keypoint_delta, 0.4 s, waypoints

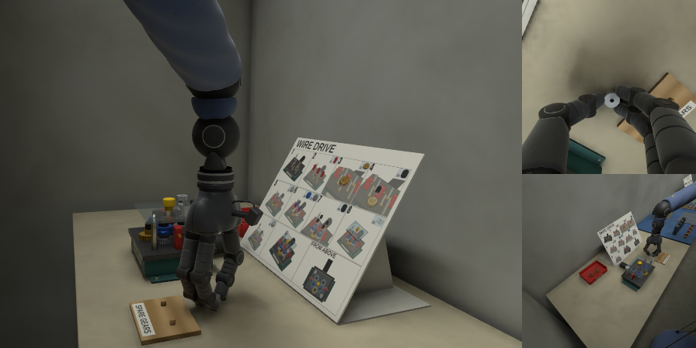R -70 301 693, 0 100 0, -54 0 -84, 14, tips 0 -18 176, 15 19 178, -15 19 178. Camera 323, 0 14 99, 100 -3 0

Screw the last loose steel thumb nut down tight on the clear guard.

R478449520483499492515500510t500511496i500491497m500491497
